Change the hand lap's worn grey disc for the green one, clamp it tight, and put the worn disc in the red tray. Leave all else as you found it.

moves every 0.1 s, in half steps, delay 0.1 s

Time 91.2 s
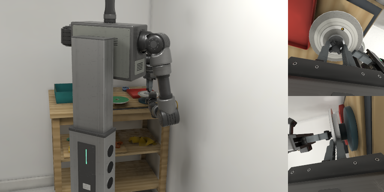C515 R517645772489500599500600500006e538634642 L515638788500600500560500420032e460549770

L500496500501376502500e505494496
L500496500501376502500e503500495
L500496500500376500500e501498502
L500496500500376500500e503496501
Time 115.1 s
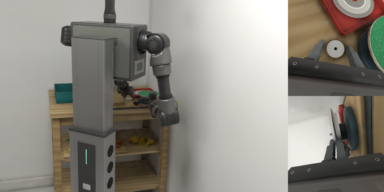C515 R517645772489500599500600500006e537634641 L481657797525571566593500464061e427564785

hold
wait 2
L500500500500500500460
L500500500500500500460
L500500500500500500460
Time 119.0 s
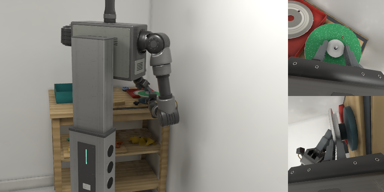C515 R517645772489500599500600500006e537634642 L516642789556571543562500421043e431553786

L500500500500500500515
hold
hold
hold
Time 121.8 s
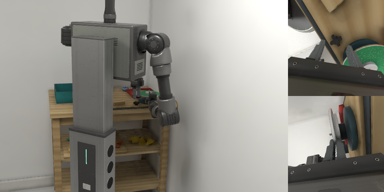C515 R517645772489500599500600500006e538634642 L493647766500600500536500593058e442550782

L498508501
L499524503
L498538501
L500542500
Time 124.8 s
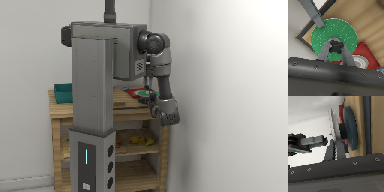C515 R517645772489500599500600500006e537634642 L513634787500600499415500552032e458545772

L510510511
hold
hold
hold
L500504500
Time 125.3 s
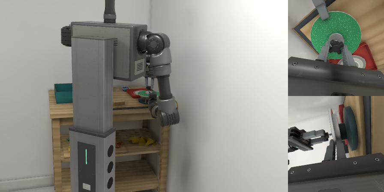C515 R517645772489500599500600500006e537634642 L515635788500600500412500547032e460546771

L500506500
L500510500
L500510500
L500512500
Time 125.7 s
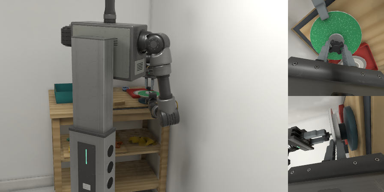C515 R517645772489500599500600500006e537634642 L515637788500600500412500547032e460547770

L500510500
L500508500
L500506500500506500500
L500504500500542500500
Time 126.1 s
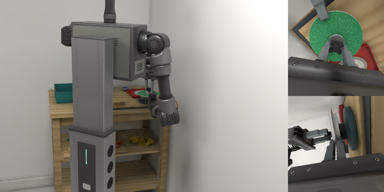C515 R517645772489500599500600500006e537634642 L515638788500600500412500548032e461548770

L497504499500584500500
L497504499500614500500
L499504498500620500500e504470499
L499504498500620500500
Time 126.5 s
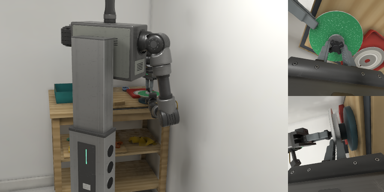C515 R517645772489500599500600500006e537634642 L515638788500600500457500590032e461545770

L497504499500622500500
L497504499500622500500e501494502
L497504499500620500500e499504503
L497504499500620500500e499508503
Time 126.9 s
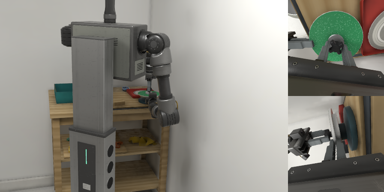C515 R517645772489500599500600500006e537633642 L515638788500600500534500594032e461542770

L497504499500620500500
L497504499500620500500e499502503
L497504499500620500500e499504503
L497504499500620500500e497508503
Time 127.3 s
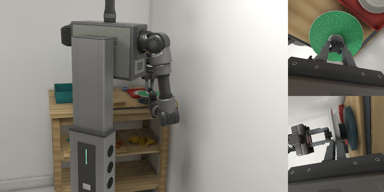C515 R517645772489500599500600500006e537634642 L515638788500600500590500543032e461542770

L497504499500622500500e499504503
L497504499500622500500e499504503
L497504499500620500500
L497504499500620500500e501500502
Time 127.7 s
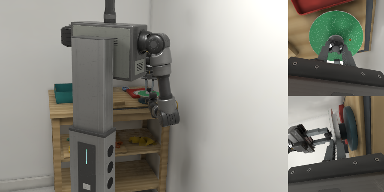C515 R517645772489500599500600500006e538634642 L515638789500600500594500466032e462542769

L497504499500622500500e501502502
L497504499500620500500e499506503
Re497506499 L497504499500620500500e500504500
L497504499500620500500e499504503
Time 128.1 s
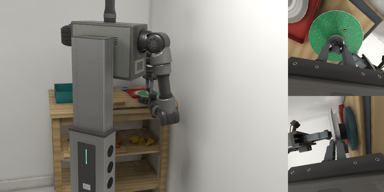C515 R517645772489500599500600500006e537633642 L515638789500600500543500410032e462542769

L497504499500622500500e499504503
L497504499500622500500e499500503
L497504499500620500500e499502503
L497504499500620500500e499502503
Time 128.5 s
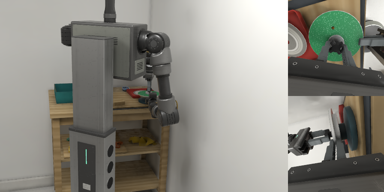C515 R517645772489500599500600500006e537634642 L515638788500600500466500406032e462542769

L497504499500620500500e499502503
L497504499500622500500
L497504499500614500500
L497504499500578500500
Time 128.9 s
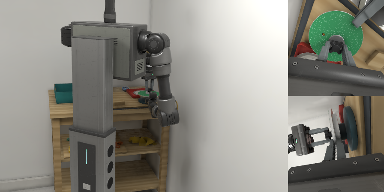C515 R517645772489500599500600500006e537634642 L515638788500600500410500456032e462540769

hold
hold
L497504499500502500500
hold
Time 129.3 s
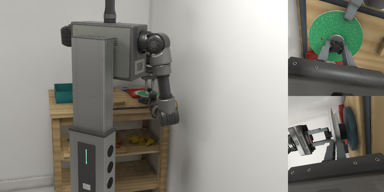C515 R517645772489500599500600500006e537634642 L515639788500600500404500471032e462539769

hold
L498504501500500500520
hold
hold
hold
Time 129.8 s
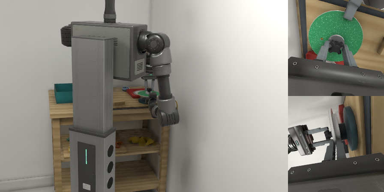C515 R517645772489500599500600500006e537634642 L515639789500600500404500471050e462539769

hold
hold
L499500498500476500500
L500500500500434500500
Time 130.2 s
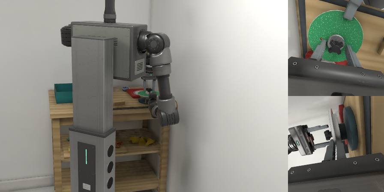C515 R517645772489500599500600500006e537634642 L515639788500600500405500467052e462539769

L500500500500398500500
L500500500500384500500
L500500500500382500500
L500500500500382500500
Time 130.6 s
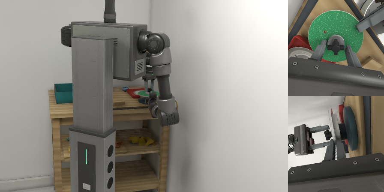C515 R517645772489500599500600500006e537634641 L515639788500600500449500414052e461544770

L500500500500382500500
L500500500500382500500
L500500500500380500500
L500498500500380500500e503506501
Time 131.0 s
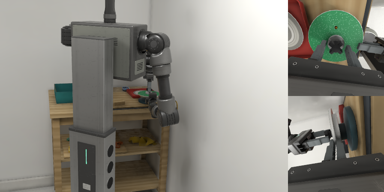C515 R517645772489500599500600500006e537634641 L515639788500600500525500403052e460549770

L500500500500380500500e504496501
L500498500500382500500
L500500500500380500500e502498499
L498500501498380501500e502498499
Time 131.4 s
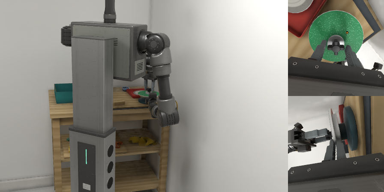C515 R517645772489500599500600500006e537634642 L515639788500600500586500449052e460549770

L500500500500380500500e500494500
L499500498500382500500e499498503
L500500500500382500500e501500502
L500500500500382500500e503502501
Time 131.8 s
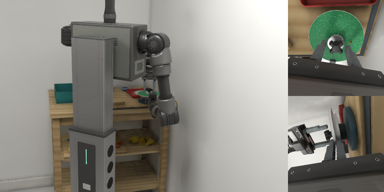C515 R517645772489500599500600500006e537634642 L515639788500600500597500525052e460548770

L500500500500380500500e500502500
L500500500498380501500e504500499
L500498500498380501500e504500499
L500500500500382500500e503500501
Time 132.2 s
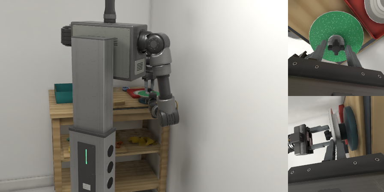C515 R517645772489500599500600500006e537634642 L515639788500600500551500586052e461549770

L500500500501380502500e499500498
Re500500500 L498500501500380500500e500500500
L500500500500380500500e500500500
L500498500500382500500e496500499
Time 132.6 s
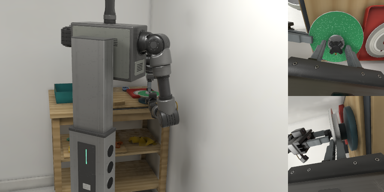C515 R517645772489500599500600500006e537634641 L515639789500600500475500597052e460549770

L499502498500382500500e503502501
L500500500500380500500
L500500500500402500500
L498500501500446500500
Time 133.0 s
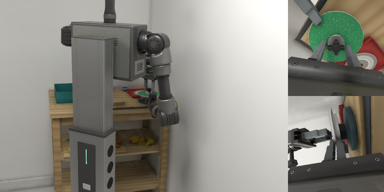C515 R517645772489500599500600500006e537634642 L515639788500600500416500554052e460550770

L498498501500482500500
hold
L500500500
L500500500500502500460
L500500500500502500460
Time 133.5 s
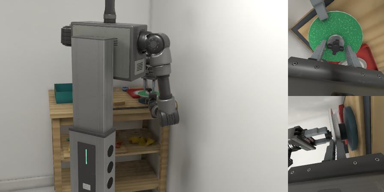C515 R517645772489500599500600500006e537634642 L515639788500600500412500547052e460551770

L500500500500500500460
hold
L498500501500500500460
hold
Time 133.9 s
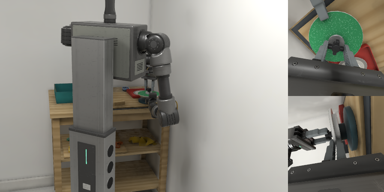C515 R517645772489500599500600500006e537634642 L515639788500600500412500547041e460551770

L500500500500508500500
L500500500500544500500
L500500500500584500500
L500500500500610500500e502474499
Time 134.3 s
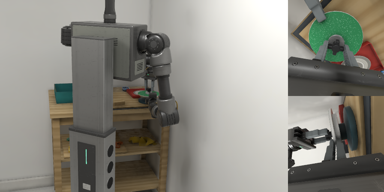C515 R517645772489500599500600500006e537634642 L515639788500600500427500568041e460549770

L500500500500618500500
L500500500500620500500
L500500500500620500500
L500500500500620500500
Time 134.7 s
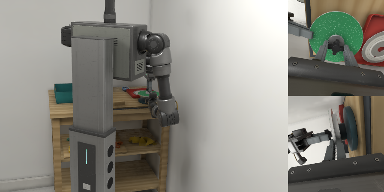C515 R517645772489500599500600500006e537634642 L515639788500600500496500600041e461545770

L500500500500620500500
L500500500500620500500e501494497
L499500498500618500500
L499500498500618500500e501502502
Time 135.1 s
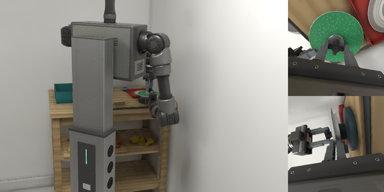C515 R517645772489500599500600500006e537634641 L515639789500600500567500574041e462542769

L499500498500620500500e500502500
L499502498500620500500e501506502
L499502498500618500500
L499502498500620500500e500502500
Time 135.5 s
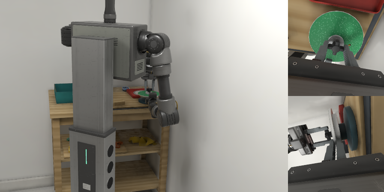C515 R517645772489500599500600500006e537634641 L515639789500600500600500504041e462542769

L499502498500620500500
L497502499500620500500e497504503
L497502499500620500500e496502501
L497502499500618500500e497504503
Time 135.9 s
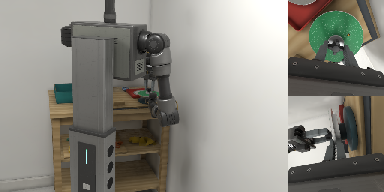C515 R517645772489500599500600500006e537634641 L515639789500600500574500432041e462542769

L497502499500618500500e496502501
L497502499500620500500e499502503
L497502499500620500500e496502501
L497502499500620500500e499500503
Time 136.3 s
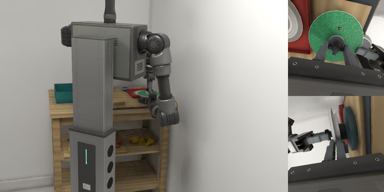C515 R517645772489500599500600500006e537634642 L515639788500600500504500400041e462542769

L497502499500618500500e499500503
L497502499500618500500e497504503
L498502501500620500500
L498502501500620500500e500496500
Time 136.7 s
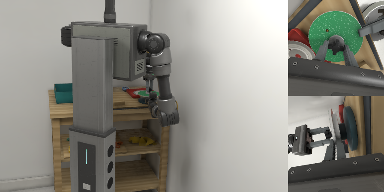C515 R517645772489500599500600500006e537634641 L515639788500600500432500426041e462542769

L498502501500612500500
L498502501500576500500
hold
hold
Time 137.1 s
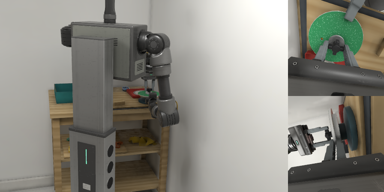C515 R517645772489500599500600500006e537634642 L515639788500600500404500471041e462540769

hold
L498502501500500500511
hold
hold
hold
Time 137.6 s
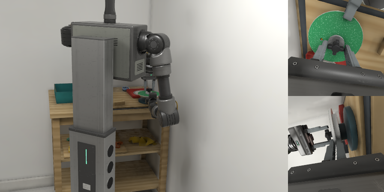C515 R517645772489500599500600500006e537634641 L515639788500600500404500471052e462540769

L500498500500492500500
L500498500500456500500
L500500500500414500500
L500500500500388500500
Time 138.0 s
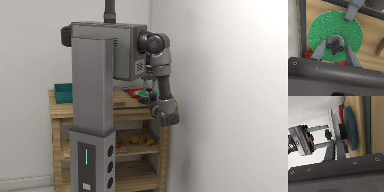C515 R517645772489500599500600500006e537634642 L515639788500600500410500456052e461541769

L501500502500382500500
L500500500500382500500
L500500500500380500500
L500500500500380500500
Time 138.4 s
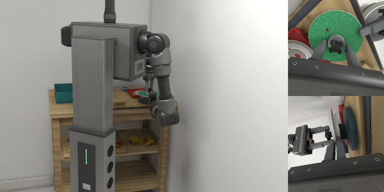C515 R517645772489500599500600500006e537634641 L515639788500600500467500406052e461547770

L500500500500382500500
L500500500500382500500e500508500
L500500500500380500500e502498499
L500500500500380500500
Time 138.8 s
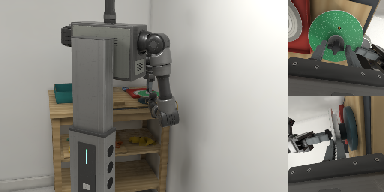C515 R517645772489500599500600500006e537634641 L515639788500600500543500410052e460549770

L500500500500380500500e502498499
L498502501498382501500e502496499
L501498502500382500500e504492501
L499500498500382500500e501498502
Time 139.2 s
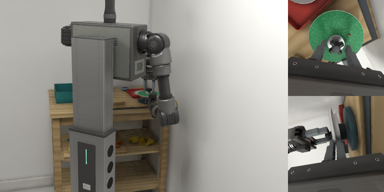C515 R517645772489500599500600500006e537634642 L515639789500600500594500467052e461549770

L499500498500382500500
L500500500500382500500e503502501
L500500500498380501500e504498499
L501498502501380502500e505494496
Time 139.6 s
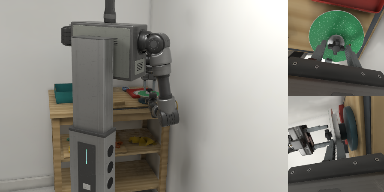C515 R517645772489500599500600500006e537634641 L515639788500600500590500543052e460549770

L500500500500380500500e498500501
L500502500500382500500e496502499
L498500501500380500500e498500501
L500500500498382501500e501500497
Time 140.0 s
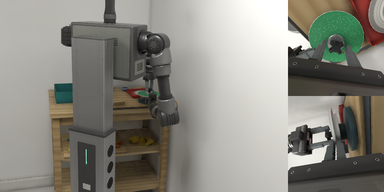C515 R517645772489500599500600500006e537634642 L515639789500600500533500594052e460549770

L500500500500382500500e503502501
L500500500500380500500e501502502
L499500498500380500500e499500503
L500500500500382500500e502498499
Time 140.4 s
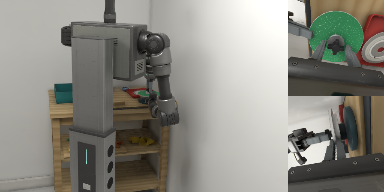C515 R517645772489500599500600500006e537634642 L515639788500600500457500590052e460549770

L500500500500388500500
L500500500500424500500
hold
hold
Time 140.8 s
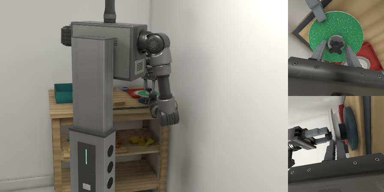C515 R517645772489500599500600500006e537634642 L515639788500600500412500548052e460550770

L500500500500500500500
hold
L500500500500500500460
L500500500500500500460
L498500501500500500460
hold
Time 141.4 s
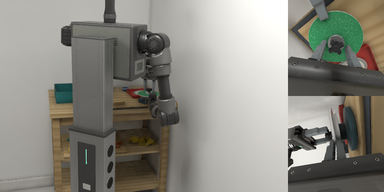C515 R517645772489500599500600500006e537634642 L515639788500600500412500547043e460550770

L500500500500500500464
hold
L500500500500524500500
L500500500500566500500e500482500
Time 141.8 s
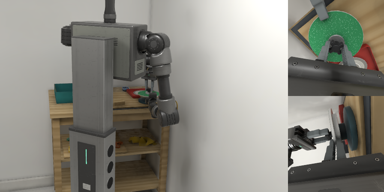C515 R517645772489500599500600500006e537634642 L515639788500600500412500548032e460550770

L500500500500600500500
L500500500500616500500
L500500500500618500500
L500500500500620500500
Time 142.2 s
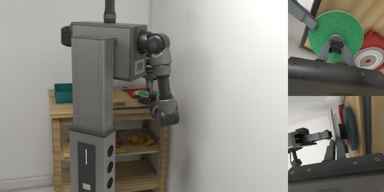C515 R517645772489500599500600500006e537634642 L515639788500600500458500591032e461546770

L497500499500618500500
L497500499500620500500e502482499
L497500499500620500500e501494502
L497500499500618500500e501500502
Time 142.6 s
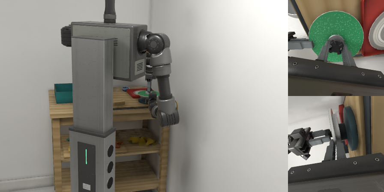C515 R517645772489500599500600500006e537634641 L515639788500600500534500594032e461542770

L498500501500618500500e500504500
L498500501500620500500
L498500501500620500500e503498501
L500500500500620500500e499502498
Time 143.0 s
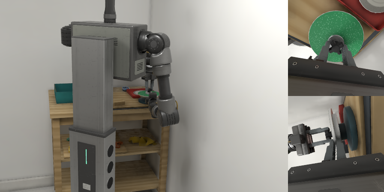C515 R517645772489500599500600500006e537634642 L515639788500600500591500542032e462542769

L498500501500620500500e499506503
L497500499500620500500e498498501
L497500499500620500500e499500503
L498500501500620500500
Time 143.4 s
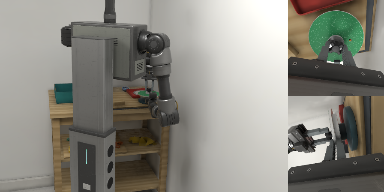C515 R517645772489500599500600500006e537634641 L515639788500600500594500466032e462542769

L498500501500620500500e498504501
L498500501500620500500
L498500501500618500500e499506503
L498500501500620500500e498502501
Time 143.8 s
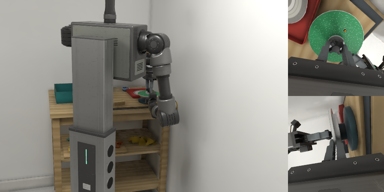C515 R517645772489500599500600500006e537634642 L515639788500600500542500409032e462542769

L498500501500620500500e499504503
L498500501500618500500e498500501
L498500501500620500500e501498502
L498500501500618500500e501498502
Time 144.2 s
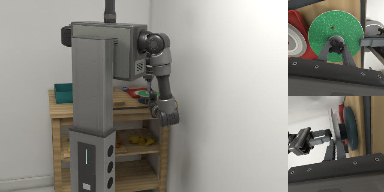C515 R517645772489500599500600500006e537634642 L515639788500600500466500406032e462542769

L500500500500620500500
L500500500500618500500
L498500501500596500500
L497500499500556500500
